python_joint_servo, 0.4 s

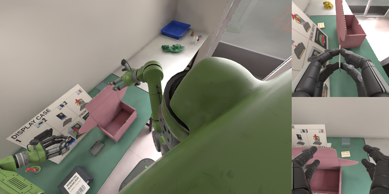R joints 32 -16 38 123 76 -119 106, 501 -290 366, 80 17 -57, 21 -98 0, 105, tips 18 -61 147, 18 60 147, -18 60 147, -18 -60 147. L joints 16 7 26 69 115 -145 61, 511 117 189, -1 -82 -57, -100 -1 3, 0, tips 18 4 147, 18 -8 147, -18 -6 146, -18 6 146. Torso joints 782. Base. Head -47 55. Camera 82 -54 838, 39 -43 -82, -74 -68 0
right.servo_j([0.558, -0.288, 0.667, 2.139, 1.321, -2.084, 1.858])
right.gripper.move(0.105)
right.move_thumb(0.018, -0.061, 0.147)
right.move_index(0.018, 0.060, 0.147)
right.move_middle(-0.018, 0.060, 0.147)
right.move_ring(-0.018, -0.060, 0.147)
left.servo_j([0.283, 0.130, 0.457, 1.208, 2.005, -2.523, 1.057])
left.gripper.move(0.000)
left.move_thumb(0.018, 0.004, 0.147)
left.move_index(0.018, -0.008, 0.147)
left.move_middle(-0.018, -0.006, 0.146)
left.move_ring(-0.018, 0.006, 0.146)
torso.move(0.782)
base.move(0.000, 0.000, 0.000)
head.move(-0.829, 0.954)

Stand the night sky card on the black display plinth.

right.servo_j([0.557, -0.288, 0.668, 2.140, 1.319, -2.084, 1.859])
right.move_ring(-0.018, -0.061, 0.147)
left.servo_j([0.332, 0.091, 0.412, 1.210, 1.996, -2.458, 0.990])
left.move_thumb(0.018, -0.013, 0.137)
left.move_index(0.018, 0.018, 0.133)
left.move_middle(-0.018, 0.015, 0.134)
left.move_ring(-0.018, -0.015, 0.134)
